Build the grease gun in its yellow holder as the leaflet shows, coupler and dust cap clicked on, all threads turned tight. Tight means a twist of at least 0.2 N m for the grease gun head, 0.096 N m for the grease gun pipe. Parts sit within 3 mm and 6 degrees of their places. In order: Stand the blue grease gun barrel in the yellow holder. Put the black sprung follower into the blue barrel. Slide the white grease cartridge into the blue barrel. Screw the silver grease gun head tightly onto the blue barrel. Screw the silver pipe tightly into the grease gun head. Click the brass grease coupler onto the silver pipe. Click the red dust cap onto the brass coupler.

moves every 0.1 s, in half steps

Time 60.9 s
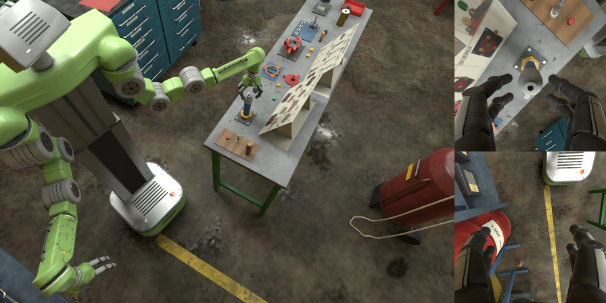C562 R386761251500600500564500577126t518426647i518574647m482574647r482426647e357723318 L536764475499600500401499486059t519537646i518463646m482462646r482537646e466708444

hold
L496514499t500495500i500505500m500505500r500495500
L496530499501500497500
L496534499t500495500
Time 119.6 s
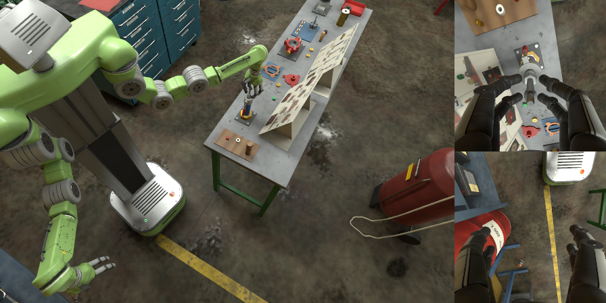C562 R386761251500600500564500577126t518426647i518574647m482574647r482426647e357723318 L538763478500600500425499566027t518521646i518479646m482479646r482521647e469709446

L482498508500384500500e490504501
L480498505500382500500e490506501
Re500502500 L479498501500382500500e489504498
L480498496500382500500
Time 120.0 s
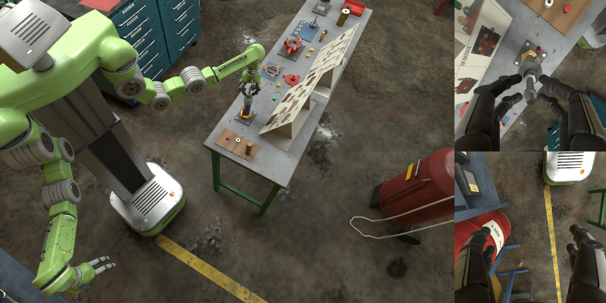C562 R386761252500600500564500577126t518426647i518574647m482574647r482426647e357724318 L535763480499600501401500486027t518521646i518479646m482479646r482521647e466710446

L480496492500384500500e485502494
L482498489500384500500e487510494
L483498489500386500500e489510493
L490496489500404500500e491504492
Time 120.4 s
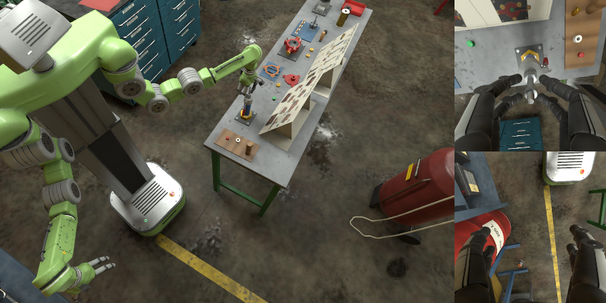C562 R386761251500600500564500577126t518426647i518574647m482574647r482426647e357724318 L532762478499600500444500417027t518521646i518479646m482479646r482521647e463711444

L492498490500428500500
L496500493500454500500
L497498497500476500500
hold
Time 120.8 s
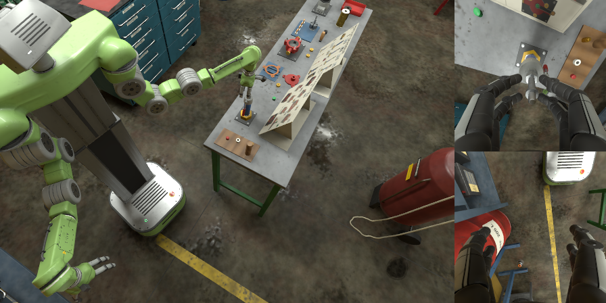C562 R386761251500600500564500577126t518426647i518574647m482574647r482426647e357724318 L531763476499600500479500402027t518521646i518479646m482479646r482521647e462711444

hold
hold
L497500497499496498500t500496500i500504500m500505500r500495500
L497500497499490498500
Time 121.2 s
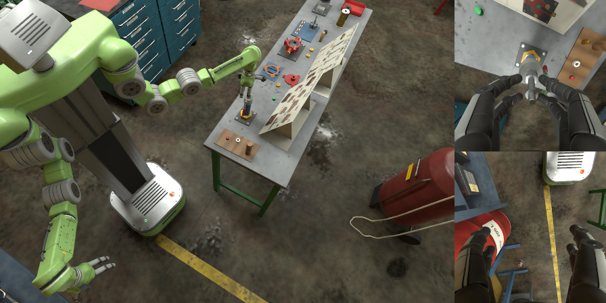C562 R386761251500600500564500577126t518426647i518574647m482574647r482426647e357724318 L531763476500600500481500402024t518520646i518480646m482481646r482519647e462710443

L497500497t500496500i500505500r500495500
Lt500496500i500505500m500505500r500495500
Lt500496500i500504500m500505500r500495500
Lt500496500i500505500r500495500
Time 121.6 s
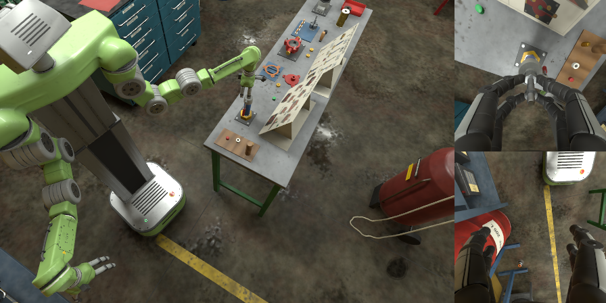C562 R386761251500600500564500577126t518426647i518574647m482574647r482426647e357724318 L531763476500600500484500401015t518515647i518484647m482486647r482513647e462711443

Lt500499500i500501500m500501500r500499500
Lt500491496i500514494m500512494r500487494
Lt500482491i500526486m500524487r500476486
L498498501500504500500t500476487i500534480m500531481r500469480
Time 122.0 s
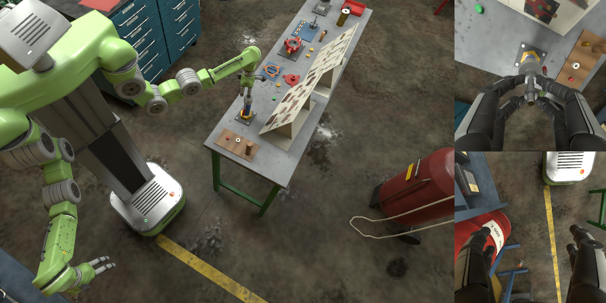C562 R386761251500600500564500577126t518426647i518574647m482574647r482426647e357724318 L531763476500600500483500401011t518514646i518486646m482494643r482505643e462711443

L499498504500530500500m500525485r500475484
L501496508499562498500m500525485r500475485
L505496513499590498500
L507496514499608498500
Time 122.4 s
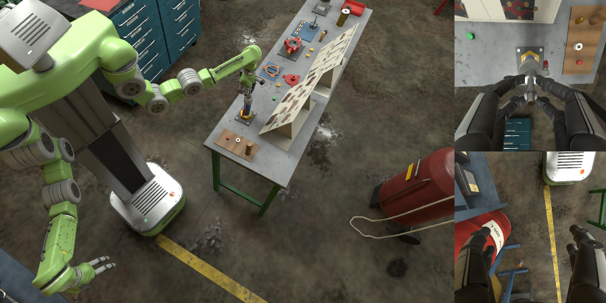C562 R386761252500600500564500577126t518426647i518574647m482574647r482426647e357724318 L532763478500600499438499421011t518513645i518487646m482495643r482505643e463712445

L510496511502616499500e518516511
Re501500497 L513496508502618499500e520520508
L514496504500620500500e522514507
Re502498499 L515496501500620500500e519512506
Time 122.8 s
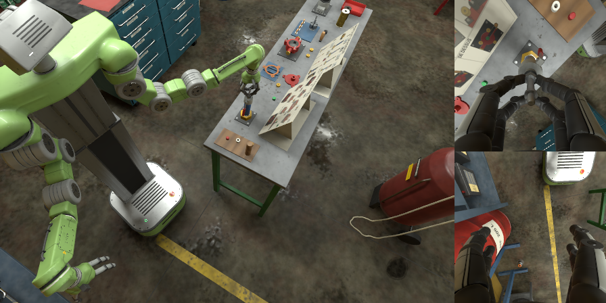C562 R386761251500600500564500577126t518426647i518574647m482574647r482426647e357724318 L535763479499600500400499496011t518513645i518487646m482495643r482505643e467715446

L514496497499618498500
L513496494499618498500
L511498490500618500500
L510496486500618500500
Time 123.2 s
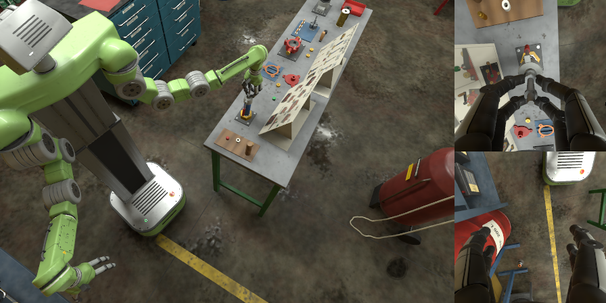C562 R386761252500600500564500577126t518426647i518574647m482574647r482426647e357724318 L539763478499600500431500573011t518513645i518487646m482495643r482505643e470718447

L507498483500618500500
L502496482500618500500
L498498482500618500500
L496498482499618498500
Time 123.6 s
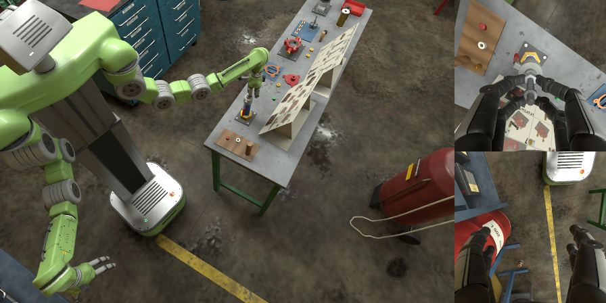C562 R386761251500600500564500577126t518426647i518574647m482574647r482426647e357724318 L540763474499600500510500599011t518513645i518487646m482495643r482505643e472721445

L492498482500618500500
L488498483500618500500e495510491
L485498486500618500500
L482498489500618500500
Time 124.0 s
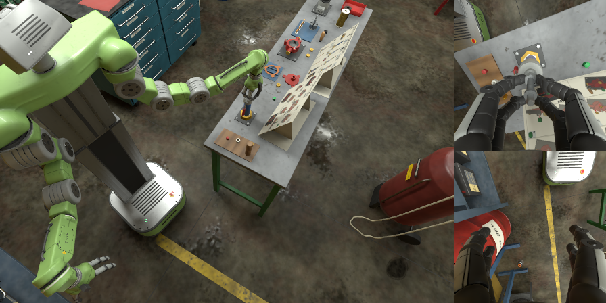C562 R386761251500600500564500577126t518426647i518574647m482574647r482426647e357724318 L538763471500600500582500557011t519513645i518487646m482495643r482505643e470724443

L481498494500618500500
L480498496500618500500
L479498501500618500500
L479498505500614500500
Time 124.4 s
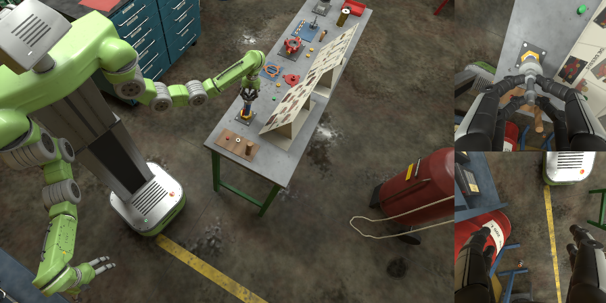C562 R386761251500600500564500577126t518426647i518574647m482574647r482426647e357724318 L534763471500600500597500476011t519513645i518487646m482495643r482505643e468728443

L483498506500596500500
L487498505500574500500
L491498503500546500500
L494498502500524500500
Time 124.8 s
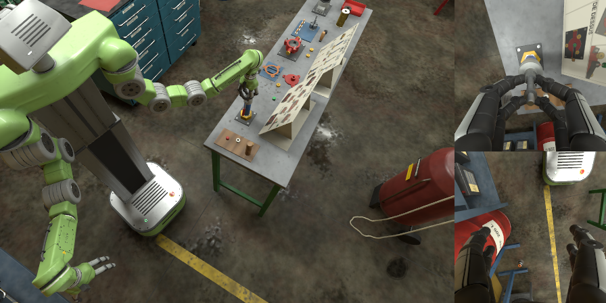C562 R386761251500600500564500577126t518426647i518574647m482574647r482426647e357724318 L532763472500600500576500434011t519513645i518487646m482495643r482505643e466729443

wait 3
L496496501t500488495i500518492m500513493r500487493
Lt501500500i500501500m500501500r500499500
Lt500501500i500499500m500499500r500501500
L497496499499496498500t500501500i500498500m500499500r500501500
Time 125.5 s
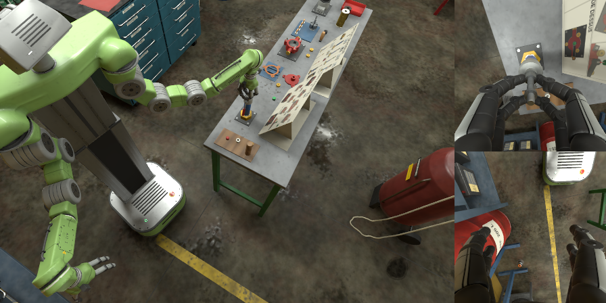C562 R386761251500600500564500577126t518426647i518574647m482574647r482426647e357724318 L532763472500600500574500433014t519515646i518485646m482493644r482506644e466728443

L501496497500470500500t500501499m500499499r500501499
L504496494500438500500t500502500i500498500m500498500r500502500
L510496492500410500500t500506500i500495500m500491501r500510501
L513498495500392500500t500507500m500489502r500511502
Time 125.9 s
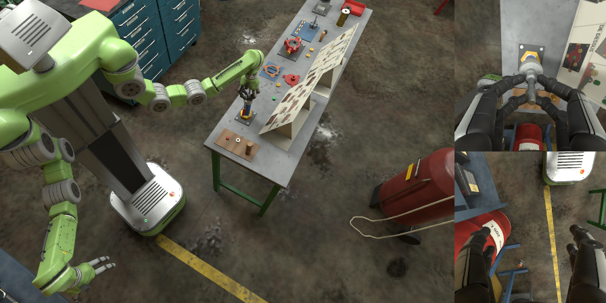C562 R386761251500600500564500577126t518426647i518574647m482574647r482426647e357724318 L534763471500600500594500467020t519519646i518483646m482490643r482509644e467726443

L516496499502386499500m500490502r500511502
L515498501502384499500t500501500i500498500m500493502r500507502
L514498504500384500500t500498501
L511496509499382498500
